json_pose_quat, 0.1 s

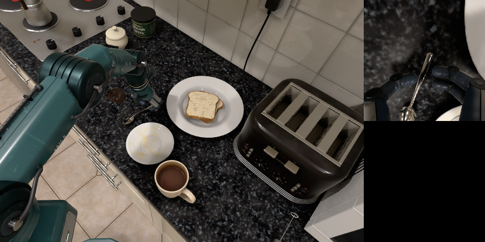R 270 572 13, 14 10 -98, 90 -42 8, 19, tips 0 -17 109, 10 16 109, -10 17 109. Camera 340 48 697, 5 56 -83, 100 -3 5
{"arm": {"position": [0.270, 0.572, 0.013], "rotation": [0.006, -0.839, -0.537, -0.088], "gripper": 0.019, "thumb": [0.000, -0.017, 0.109], "index": [0.010, 0.016, 0.109], "middle": [-0.010, 0.017, 0.109]}}

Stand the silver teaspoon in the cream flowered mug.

{"arm": {"position": [0.270, 0.575, 0.008], "rotation": [0.014, -0.807, -0.583, -0.088], "thumb": [0.000, -0.018, 0.108], "middle": [-0.010, 0.016, 0.109]}}
